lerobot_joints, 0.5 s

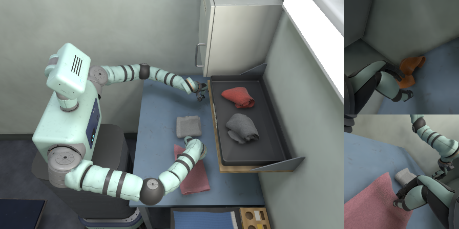R joints 84 33 -83 71 138 -55 -48, 517 28 46, -1 9 -100, -16 98 9, 3, tips 12 28 105, 17 43 105, 4 44 106. L joints 52 51 -38 86 45 -98 106, 642 365 93, 20 17 -97, -74 -62 -26, 36, tips 13 -15 104, 18 -63 105, 3 -63 105. Torso joints 226. Base. Camera 464 -589 1072, -2 63 -77, 100 0 -2
{"right_j1.pos": 83.5, "right_j2.pos": 32.6, "right_j3.pos": -83.2, "right_j4.pos": 71.4, "right_j5.pos": 137.7, "right_j6.pos": -54.7, "right_j7.pos": -48.1, "right_grip.pos": 4, "right_thumb_x.pos": 12.4, "right_thumb_y.pos": 28.0, "right_thumb_z.pos": 104.9, "right_index_x.pos": 17.3, "right_index_y.pos": 43.4, "right_index_z.pos": 105.4, "right_middle_x.pos": 4.2, "right_middle_y.pos": 44.3, "right_middle_z.pos": 105.7, "left_j1.pos": 52.3, "left_j2.pos": 51.2, "left_j3.pos": -38.4, "left_j4.pos": 86.5, "left_j5.pos": 44.6, "left_j6.pos": -98.0, "left_j7.pos": 105.6, "left_grip.pos": 44, "left_thumb_x.pos": 12.7, "left_thumb_y.pos": -15.1, "left_thumb_z.pos": 104.5, "left_index_x.pos": 17.9, "left_index_y.pos": -63.4, "left_index_z.pos": 105.1, "left_middle_x.pos": 3.1, "left_middle_y.pos": -63.4, "left_middle_z.pos": 104.9, "t1.pos": 226.2, "forward.pos": 0.0, "left.pos": 0.0, "turn_left.pos": 0.0}

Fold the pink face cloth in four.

{"right_j1.pos": 80.9, "right_j2.pos": 36.3, "right_j3.pos": -78.6, "right_j4.pos": 73.4, "right_j5.pos": 141.2, "right_j6.pos": -56.4, "right_j7.pos": -51.6, "right_grip.pos": 0, "right_thumb_x.pos": 16.3, "right_thumb_y.pos": 57.8, "right_thumb_z.pos": 91.3, "right_index_x.pos": 15.5, "right_index_y.pos": 25.7, "right_index_z.pos": 95.6, "right_middle_x.pos": 4.2, "right_middle_y.pos": 34.1, "right_middle_z.pos": 100.2, "left_j1.pos": 52.3, "left_j2.pos": 51.2, "left_j3.pos": -38.4, "left_j4.pos": 86.4, "left_j5.pos": 44.5, "left_j6.pos": -97.9, "left_j7.pos": 105.6, "left_grip.pos": 44, "left_thumb_x.pos": 12.9, "left_thumb_y.pos": -15.0, "left_thumb_z.pos": 104.5, "left_index_x.pos": 17.9, "left_index_y.pos": -63.4, "left_index_z.pos": 105.1, "left_middle_x.pos": 3.2, "left_middle_y.pos": -63.4, "left_middle_z.pos": 104.9, "t1.pos": 226.2, "forward.pos": -0.1, "left.pos": 0.0, "turn_left.pos": 0.0}
